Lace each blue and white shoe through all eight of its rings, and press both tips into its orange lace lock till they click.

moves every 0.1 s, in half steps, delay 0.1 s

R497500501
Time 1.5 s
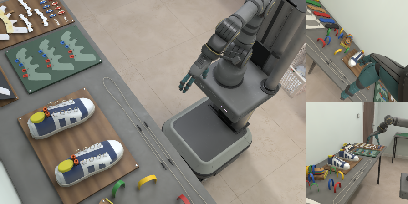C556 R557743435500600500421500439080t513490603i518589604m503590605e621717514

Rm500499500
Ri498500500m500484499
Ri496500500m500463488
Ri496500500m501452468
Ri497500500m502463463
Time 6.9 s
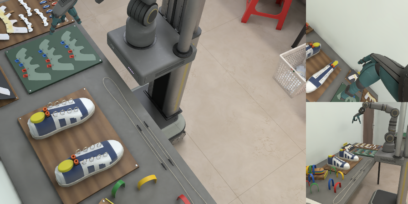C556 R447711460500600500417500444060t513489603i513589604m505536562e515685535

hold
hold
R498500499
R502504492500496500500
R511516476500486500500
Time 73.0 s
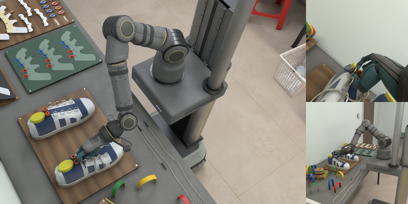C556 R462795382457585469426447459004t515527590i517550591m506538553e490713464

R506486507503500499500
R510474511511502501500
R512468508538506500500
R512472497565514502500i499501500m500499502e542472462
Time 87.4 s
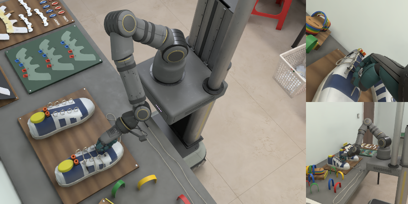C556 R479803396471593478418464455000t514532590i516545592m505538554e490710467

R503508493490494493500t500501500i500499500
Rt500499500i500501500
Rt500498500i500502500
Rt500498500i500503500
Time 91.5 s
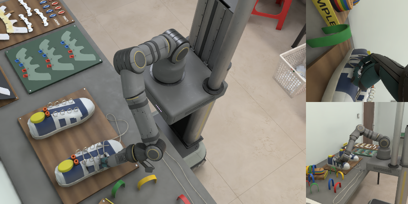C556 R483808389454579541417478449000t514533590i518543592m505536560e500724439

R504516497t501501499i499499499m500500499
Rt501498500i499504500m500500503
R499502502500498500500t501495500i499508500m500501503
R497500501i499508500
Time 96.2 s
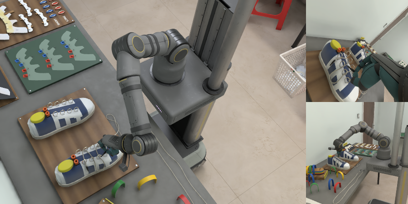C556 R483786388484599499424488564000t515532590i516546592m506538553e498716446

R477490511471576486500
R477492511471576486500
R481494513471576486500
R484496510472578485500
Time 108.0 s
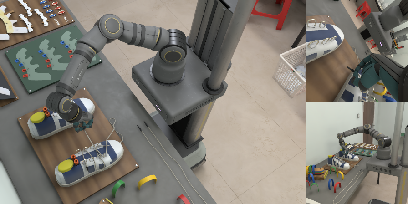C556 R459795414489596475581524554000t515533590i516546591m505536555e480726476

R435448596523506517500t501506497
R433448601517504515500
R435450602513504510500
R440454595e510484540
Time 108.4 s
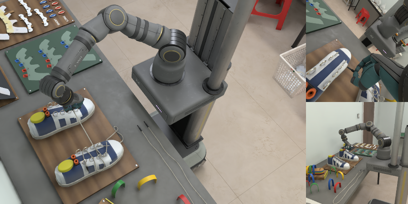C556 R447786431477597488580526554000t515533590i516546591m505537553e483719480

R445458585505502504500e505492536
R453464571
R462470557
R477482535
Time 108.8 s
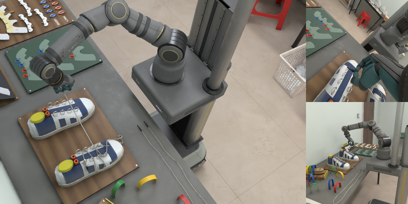C556 R438779445475596491580526554000t515533590i516546591m505537553e484716487

hold
hold
hold
hold
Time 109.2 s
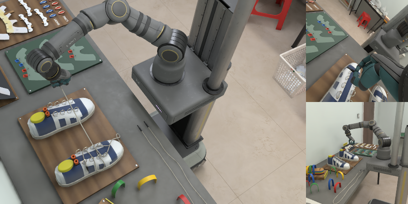C556 R435777448475596491580526554000t515533590i516546591m505537553e485716488

hold
R501500498
hold
R501500498
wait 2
R518498484501480503500
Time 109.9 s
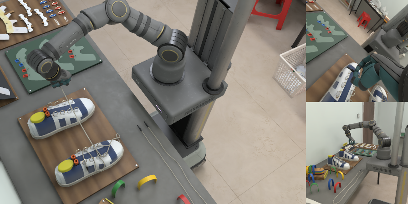C556 R436778448474596491580526554000t515533590i516546591m505537553e485716488

R537494469505458504500
R557488449507434510500
R567486443508422511500
R572488436507414512500
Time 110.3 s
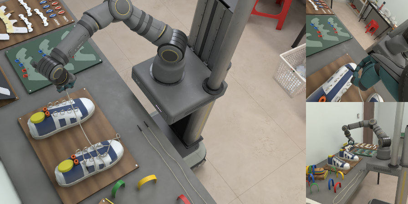C556 R442776442474596487562527573000t515533590i516546591m505537553e487712488

R568490435508412511500
R561494436513414510500
R551498438518418508500e511486472
R546504440523422508500
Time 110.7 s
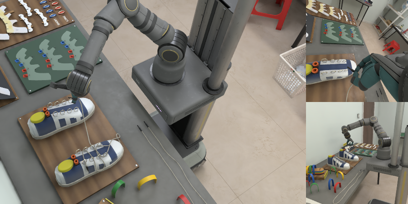C556 R454775431476595480516524596000t515533590i516546591m505537553e492705485

R541508440525424507500t501506498i501493496m500501499
R541512442525424507500
R539514445527424508500
R535516448527424508500
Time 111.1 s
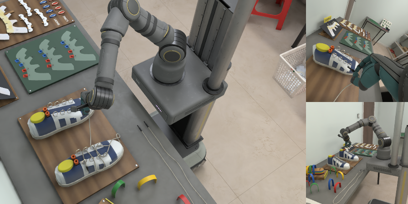C556 R461777421480597484470510595000t515533590i516546591m505538552e493705478

R534516452527424508500
R529514452527426508500e503504470
R526514455526426510500e503504475
R514514451527426513500e501506474
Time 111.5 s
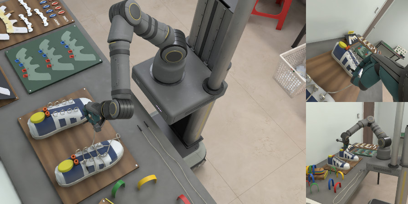C556 R467779413481598491431493572000t515533591i516546591m505538552e494704472

R505514447527424513500
R493514444528426515500
R488516441526426515500
R486516445526426515500
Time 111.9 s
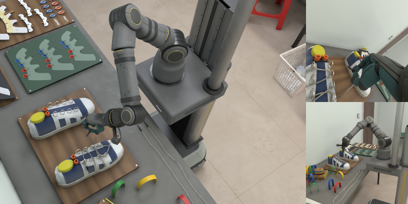C556 R468782404475597498408477532000t515533591i516546591m505538552e495705468

R487518452526424515500
R492516461527420517500e500496509
R497518470526416519500e501492521
R499520479525422518500e500492524
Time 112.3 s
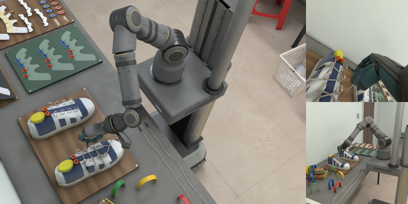C556 R466785395466594500407466484000t515533591i516546591m505538552e495706466

R501524485522434515500e500494520
R498534490514458509500e489508506
R496542494e481522493
R496534498
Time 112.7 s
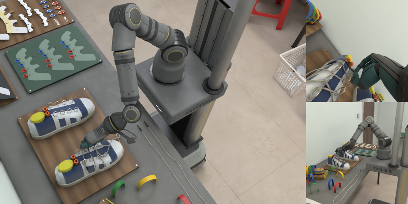C556 R466790392459591498423463448000t515533591i516546591m505538552e495705469

hold
R499504502
hold
hold
hold
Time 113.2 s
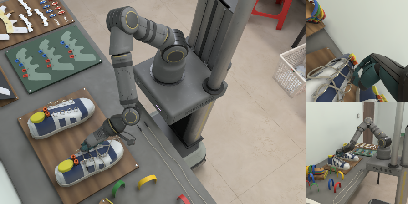C556 R466793392459591497423463448000t515533591i516546591m505538552e492708468

hold
hold
hold
R497498501
hold
R496498503
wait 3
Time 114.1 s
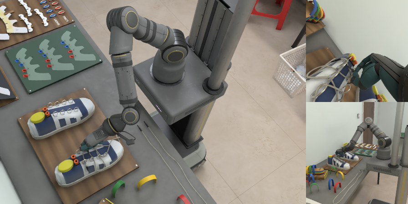C556 R465793392459591497423463448000t515533591i516546591m505538552e493707468

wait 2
R499512497496498498500
R501522494492496494500
R505526485486494491500
R509518480484494488500
R510514478482492487500
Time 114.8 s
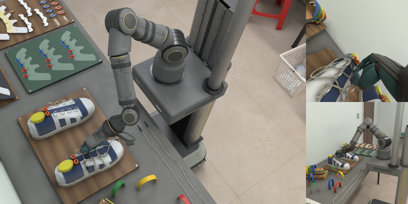C556 R466796391461592493423463448000t515533591i516546591m505538552e491709468

R509512480482490487500
R507512486481490489500
R505512489485492491500t500504498i501495497
R503506495490496493500t500501499i500498499
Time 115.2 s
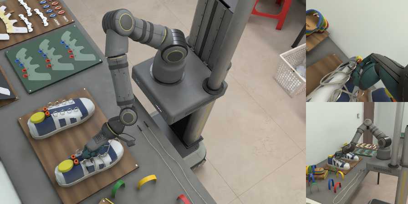C556 R468798387469593481423464448000t515533591i516546591m505538552e488712469

Rt500499500i500501500
R500500500t500499500
R500500500t500498500i500502500
Rt500497500i499503500
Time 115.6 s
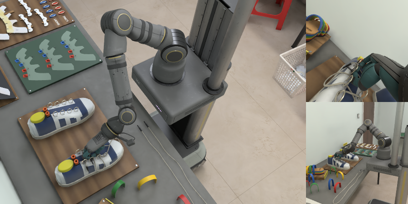C556 R468799386472593477423464448000t515532591i516546592m505538552e487713470

Rt500496500i499505500
Rm500499504
Rm500498506
Rm500500506
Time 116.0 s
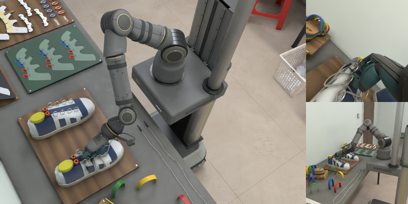C556 R468799386472593477423464448003t515528591i515551592m505538553e487713470

R499496502m500500505
R502484505502500501500m500500502
R507470510508504506500m500500502e516478503
R514462504528512520500m500500502e530474465
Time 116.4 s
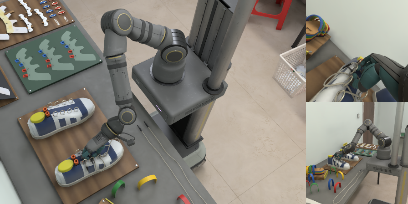C556 R468799386472593477423464448004t515527591i515552592m505537559e488712471

R520464496550522535500e538486419
R523476480564530543500m500500502e541512380
R524494472566532542500e540542364
R519514465561530540500e536568367
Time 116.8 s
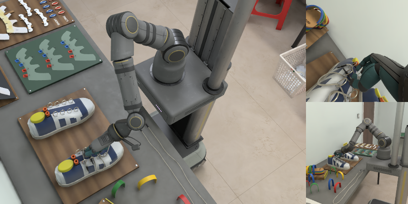C556 R470793387456590501423463448004t515527591i515552592m505537561e493710461

R512528466551524533500
R507526477534516522500
hold
hold
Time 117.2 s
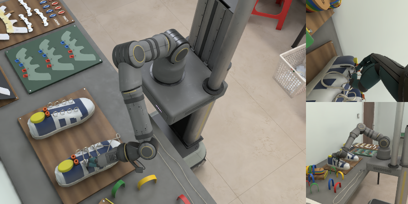C556 R473796382442573536423464448004t515527591i515552592m505537562e499721440

hold
hold
hold
hold
R490510502495512496500
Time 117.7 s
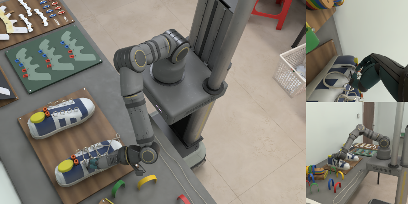C556 R473796382441571538423463448004t515527591i515552592m505537562e500722439

R483518503492524494500
R482522505
R486518507496514498500
R490510507498504499500
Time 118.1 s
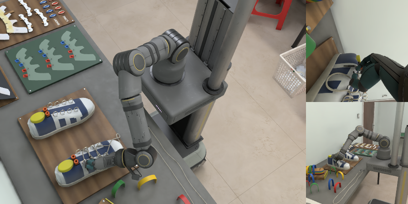C556 R471799382446574541417464457004t515527591i515552592m505537562e499725438

hold
R496500503
Rt499502500i500497500
Rt500505500i501495500
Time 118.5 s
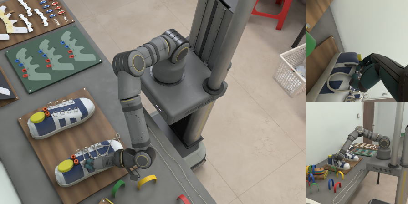C556 R470800383447574541417464458004t515527591i515552591m505537562e499726438

hold
Rt500504500i501495500
Rt500503500i501495500
Rt500503500i500495500
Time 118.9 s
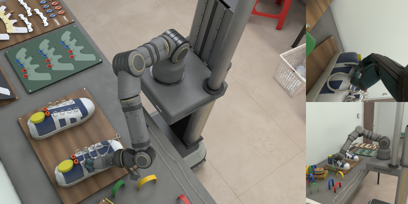C556 R470800383447574541417464458000t515532591i516547592m505537562e499726438

Rt500500499i500498499
Rt500504497i500495497m500500499
Rt501508495i502493495m500500497
hold
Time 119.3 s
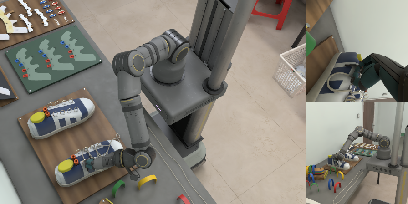C556 R470800383447574541417464458000t515532590i516545592m505537561e499726438

Ri501493496m500500497
R504504497505496498500m500500497
R507510490511492494500
R510518487515488492500m500500497
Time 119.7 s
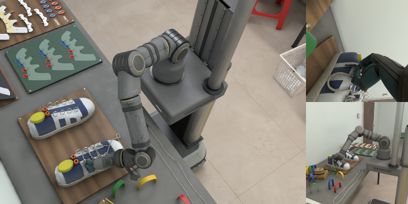C556 R470800382447574542417465457000t514534590i516544592m505537558e499726438

R508522488516486490500
R505524494516486490500
R504520497512488493500t501505498i501495497m500500499
R503516499509494495500t500502499i500498499
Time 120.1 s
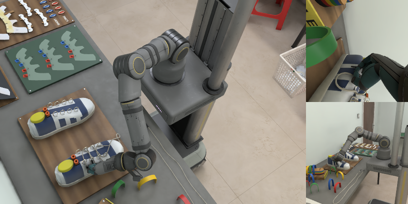C556 R472804381448573545419474448000t514534590i516544591m505537555e500728436

Rt500500499i500501500m500500501
R499504502501500498500t501499500i500501500
Rt501498500i500502500
Rt501497500i500502499
